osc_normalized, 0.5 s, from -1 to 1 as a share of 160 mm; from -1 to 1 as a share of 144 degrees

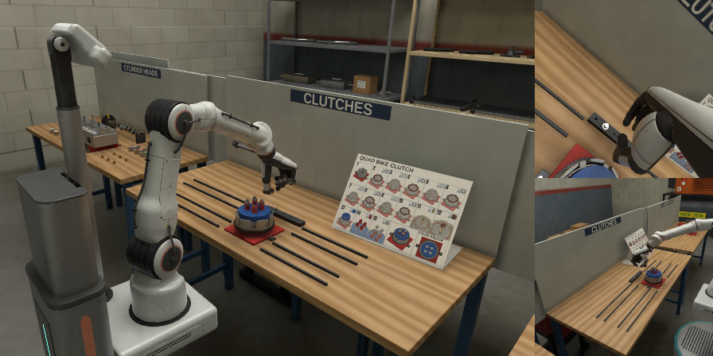R 649 164 114, 0 -1 -100, 99 16 0, 8, tips 24 45 154, 25 88 157, 9 61 105, -14 57 94, -30 55 84. Base. Camera -380 -932 755, 62 69 -36, 75 -66 2

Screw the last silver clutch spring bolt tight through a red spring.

[0.218, 0.090, -0.395, 0.002, -0.004, 0.120, 0.88, 0.000, 0.000, 0.000, 0.000, 0.000, 0.000, 0.000, 0.000, 0.000, 0.000, 0.000, 0.000, 0.000, 0.000, 0.000, 0.000, 0.000, 0.000]
